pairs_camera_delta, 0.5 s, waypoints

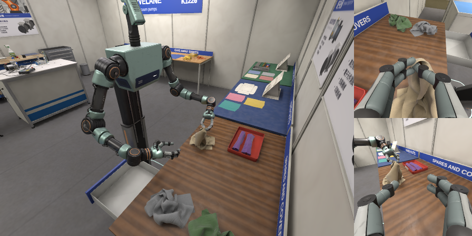R -14 171 910, 86 -10 51, 49 47 -74, 59, tips 0 -39 146, 12 37 147, -12 38 146. L 215 82 1171, -25 89 -38, -95 -16 27, 0, tips 0 7 145, 12 -3 146, -12 -3 145. Base. Camera 1716, -2 -84 -55

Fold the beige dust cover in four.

R: position x=+0 y=+0 z=+0 grip=+1 thumb thumb_x=+0 thumb_y=+0 thumb_z=+0 index index_x=+0 index_y=+0 index_z=+0 middle middle_x=+0 middle_y=+0 middle_z=+0 | L: position x=-29 y=+66 z=-10 rotation rx=+2.1 ry=+0.2 rz=-0.4 thumb thumb_x=+0 thumb_y=-25 thumb_z=-15 index index_x=+0 index_y=+20 index_z=-11 middle middle_x=+0 middle_y=+18 middle_z=-10 | base forward=+0 left=+0 turn_left=+0.0
